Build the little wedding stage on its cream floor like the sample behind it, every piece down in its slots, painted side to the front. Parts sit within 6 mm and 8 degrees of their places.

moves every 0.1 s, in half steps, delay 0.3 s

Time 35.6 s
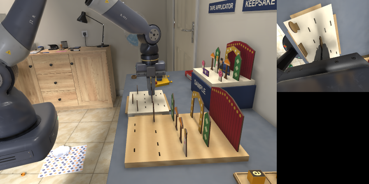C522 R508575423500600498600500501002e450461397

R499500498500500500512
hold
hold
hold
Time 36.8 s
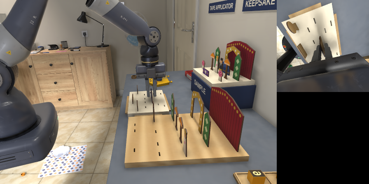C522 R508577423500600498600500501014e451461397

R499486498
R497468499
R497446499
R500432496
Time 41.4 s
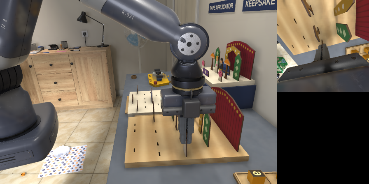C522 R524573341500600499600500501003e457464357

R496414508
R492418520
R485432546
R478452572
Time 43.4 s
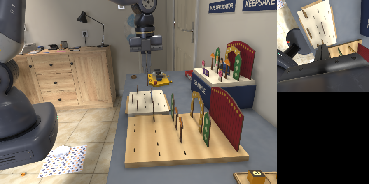C522 R504551416500600498600500501003e436450388

R497544510
R498528501
R497514499
hold
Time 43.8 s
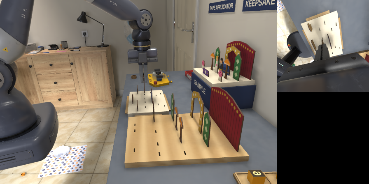C522 R501564427500600499600500501003e441455395

hold
hold
hold
hold
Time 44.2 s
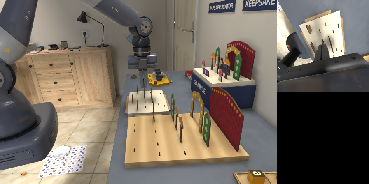C522 R501568428500600499600500501003e443456397

hold
R501500497
R501504497
R501506497
R499506498
R499506498
R497504499
R497508499
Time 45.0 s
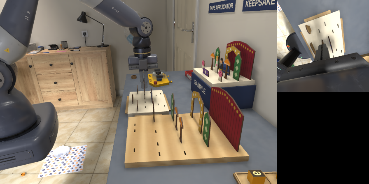C522 R501569427500600499600500501003e444456397

R497512499
R499498498
hold
hold
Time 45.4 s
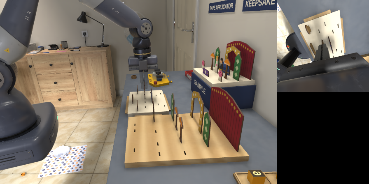C522 R501570427500600499600500501003e444457397

hold
hold
hold
hold
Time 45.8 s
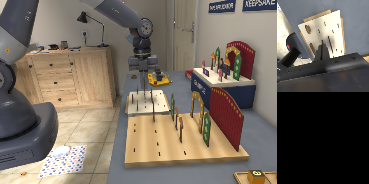C522 R501570427500600499600500501003e444457397

hold
hold
hold
hold
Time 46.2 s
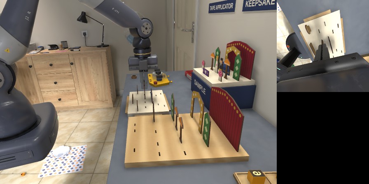C522 R501570427500600499600500501003e444457397

hold
hold
R497500499
hold
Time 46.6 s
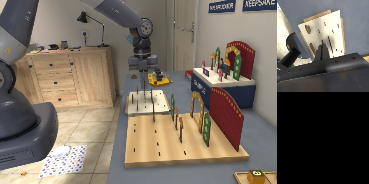C522 R501569427500600499600500501003e444457397

R498498501
R498496501
hold
R499500498
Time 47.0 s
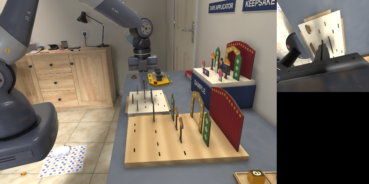C522 R501570427500600499600500501003e444457397

R499502498
R499504498
R499506498
R499508498
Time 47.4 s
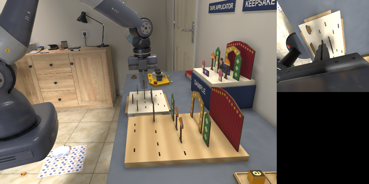C522 R501569428500600499600500501003e444456397

R499508498
R499508498
R497506499
R497504499
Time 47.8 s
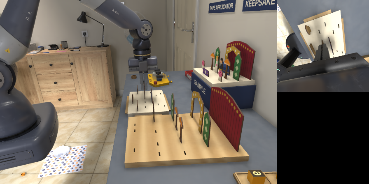C522 R501571428500600499600500501003e444457397

R499502498500500500512
hold
hold
hold
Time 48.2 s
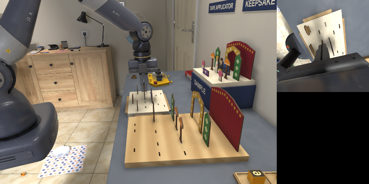C522 R501573428500600499600500501003e445458398

hold
hold
R499486498
R499470498
R499450498
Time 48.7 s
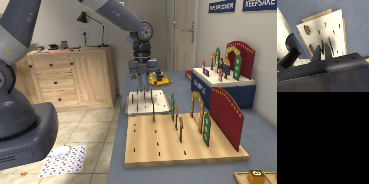C522 R501573428500600499600500501015e445458398

R499436492
R501444474
R504462454
R508482429
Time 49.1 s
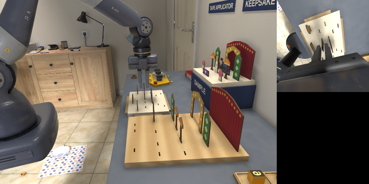C522 R501567428500600499600500501015e443456396

R513494408
R515500401
R515500401
R513502402
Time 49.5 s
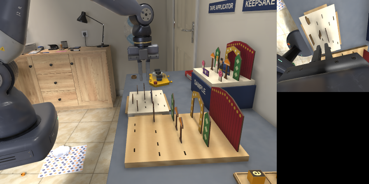C522 R502558418500600499600500501015e438451390

R512506406
R511510419
R508514440
R505516462
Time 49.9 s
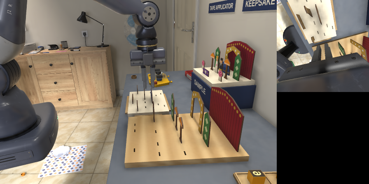C522 R505559396500600499600500501015e439450381

R503516480
R500510494
hold
R498500501
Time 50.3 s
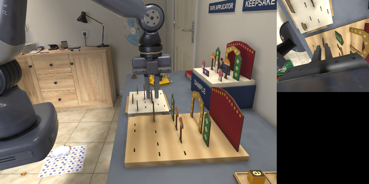C522 R507561383500600499600500501015e441451376

hold
hold
R499510498
R499522498499498498500
R500536500
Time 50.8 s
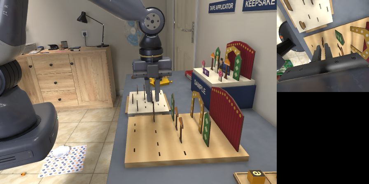C522 R507563382500600499600500501015e442451376

R500542500
R500534500
R497522499
R497510499
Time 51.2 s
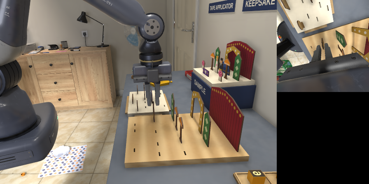C522 R508568382501600498600499502015e444453376

hold
hold
R500498500500500500486
hold
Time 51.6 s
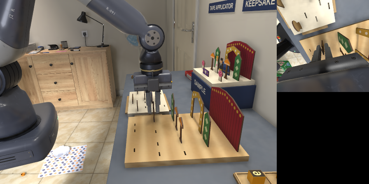C522 R507573382501600498600499502015e447455377

hold
hold
hold
hold
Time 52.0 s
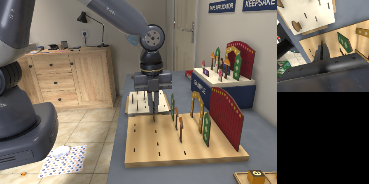C522 R508573382500600498600500502003e447455377

R499488498
R498474501
R496460508
R494454519
R491462546
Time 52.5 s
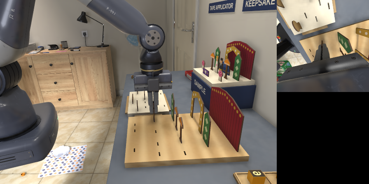C522 R508573382500600498600500502002e447454377

R486472571
R482486585
R483494592
R482502590
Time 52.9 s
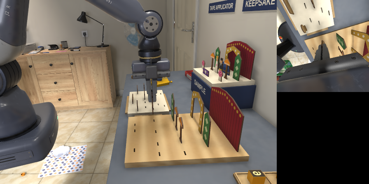C522 R507564387501600498600499502002e442451378

R482508583
R485518569
R491524550
R495524527
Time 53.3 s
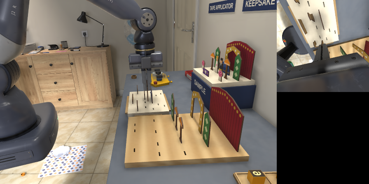C522 R503562407501600498600499502002e440451386

R496520508
R498512501
R499504498
hold
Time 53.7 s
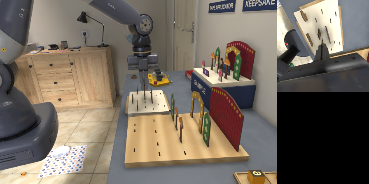C522 R501567418501600498600499502002e442454392

R499500498
hold
hold
hold
R499500498
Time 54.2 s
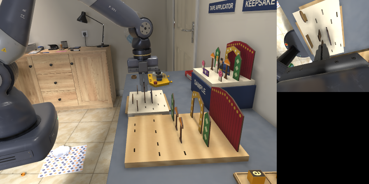C522 R501569418501600498600499502002e443454393

R499504498
R499506498
R499506498
R499506498
R499504498
R499506498
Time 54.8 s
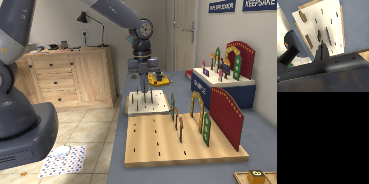C522 R501570418501600498600499502002e443455393

R499508498
R497508499
R497508499
R500506500
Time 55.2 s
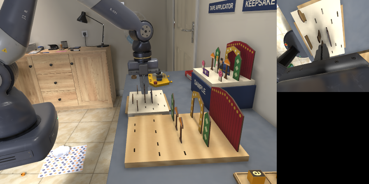C522 R501572418500600498600500502002e444455393

hold
R499500498500502500512
hold
hold
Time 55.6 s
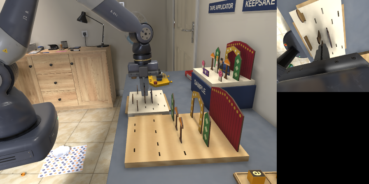C522 R501573418501600498600500502002e445456394

hold
hold
hold
hold
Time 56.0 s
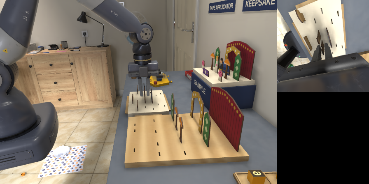C522 R501573418501600498600499501014e445456394

R497486499
R497470499
R499450498
R500438496
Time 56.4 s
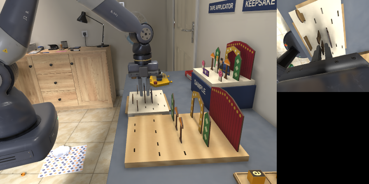C522 R501573418500600498600500501014e445456394

R508438480
R517448460
R529462434
R537474416
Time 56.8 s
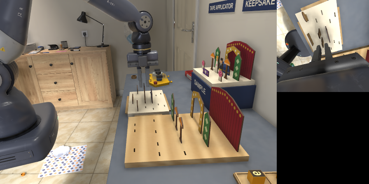C522 R501562418501600498600499501014e440453391

R541486410
R541494408
R540498406
R541498408500500500500
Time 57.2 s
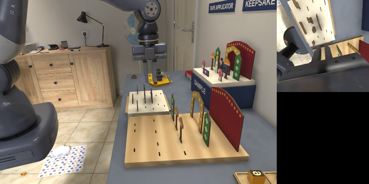C522 R508555403501600499600499501014e439450385

R540502411
R536508418
R531516433
R524524449
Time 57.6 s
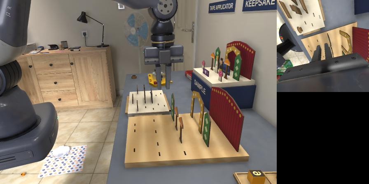C522 R517555383500600499600500501014e444452377

R511526472
R502522489
R499512498
R500504500
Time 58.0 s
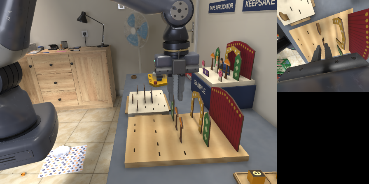C522 R523559369500600499600500501014e450456371

hold
hold
hold
R497508499
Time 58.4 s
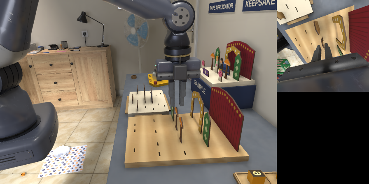C522 R524561369500600499600500501014e452458371

R497520499
R497532499500498500500
R498538501
R498532501
R500520500
